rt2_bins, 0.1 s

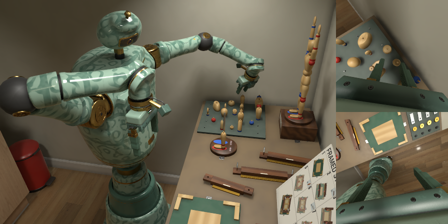R 299 -288 407, 0 0 -100, -1 -100 0, 110. L 438 584 131, -34 29 -90, 65 76 -1, 40. Base. Camera 665 -896 953, -36 76 -54, 92 38 -7

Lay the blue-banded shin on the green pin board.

0 128 128 128 128 128 128 0 128 131 127 128 128 129 163 128 128 128
